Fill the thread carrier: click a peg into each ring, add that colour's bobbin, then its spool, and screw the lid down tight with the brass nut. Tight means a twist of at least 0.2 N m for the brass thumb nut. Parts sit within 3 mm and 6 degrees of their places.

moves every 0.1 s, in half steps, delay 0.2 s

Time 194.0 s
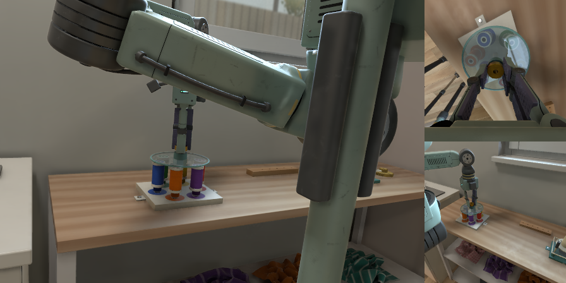C511 R486540441500600500506500600027e465488354

R502498501500618500500
R502498501500616500500e500496497
R502498501501618498500e500502500
R500498500501618498500e503494497
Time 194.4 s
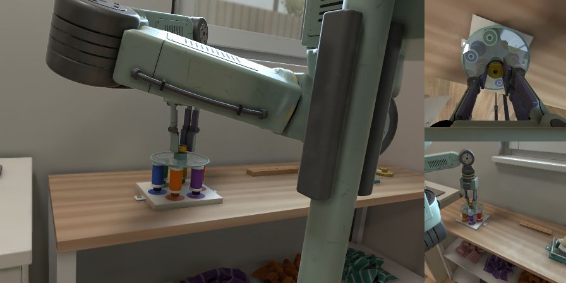C511 R486540441500600500578500562027e463493355

R500498500501618498500e501498498
R500498500501620498500e499506502
R500498500500618500500e499504502
R500498500500620500500e500500500
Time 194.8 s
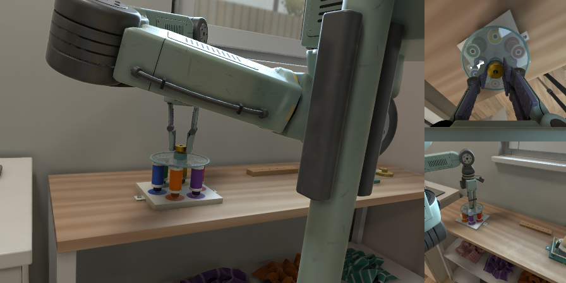C511 R486540441500600500599500485027e463493355

R501498498500622500500e503492497
R501498498500618500500e499504502
R500498500500618500500e501494498
R500498500500618500500e500500500
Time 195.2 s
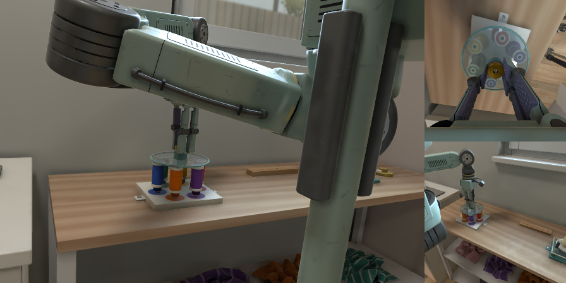C511 R486540441500600500554500416027e463493355

R500498500500622500500e501496498
R498498499500618500500e500502500
R498498499500618500500e499506502
R498498499500618500500e500500500
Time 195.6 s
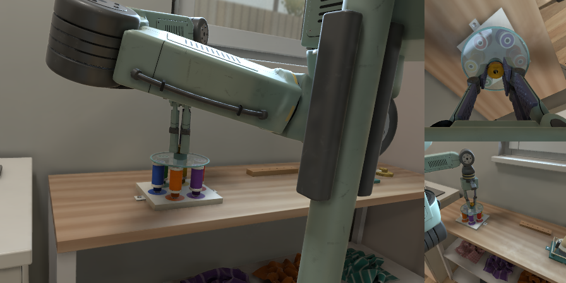C511 R486540441500600500474500404027e463493355

R498498499500618500500
R498498499500618500500e494524508
R498498499500612500500
R497498500500572500500
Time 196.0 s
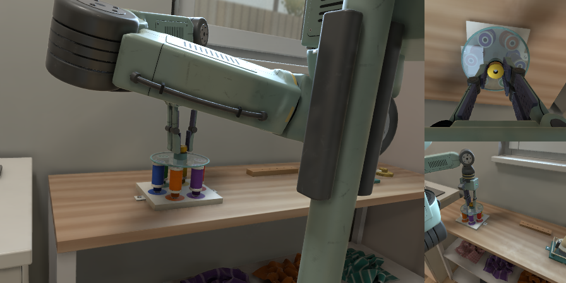C511 R486540441500600500411500455027e463495355

hold
hold
hold
R499498502500500500510
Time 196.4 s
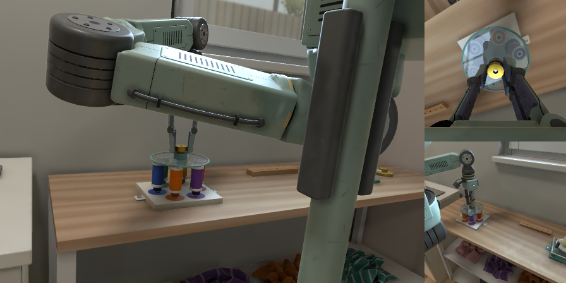C511 R486540441500600500400500495027e462500357

R499498502500500500507
hold
R500502500
R501502498500476500500
R501500498500434500500
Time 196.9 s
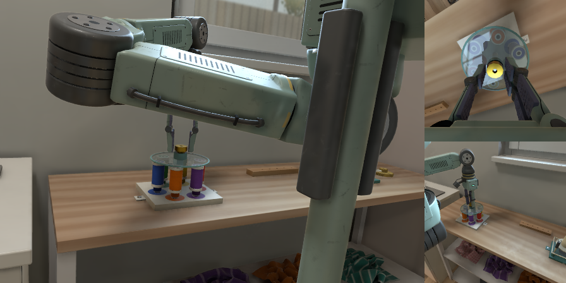C511 R486540441500600500400500496034e462499357

R500500500500400500500
R500500500500388500500
R500500500500386500500e515452486
R500500500500388500500
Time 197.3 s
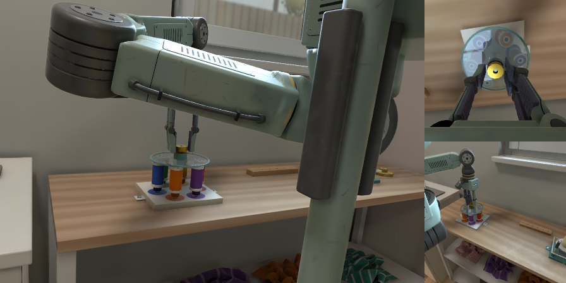C511 R486540441500600500409500458034e462496356

R500498500500386500500
R500498500500386500500
R498500499500386500500e512468495
R500500500500386500500e505488497
